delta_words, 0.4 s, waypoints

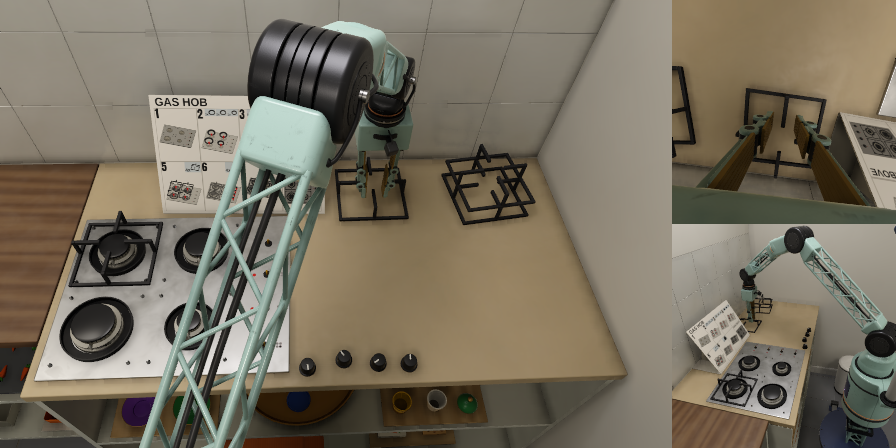R 128 936 853, 0 100 0, -100 0 -7, 42. Camera 1005, 2 79 61, 100 -3 0

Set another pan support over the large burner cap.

R down 14 tipaway 0 close 40
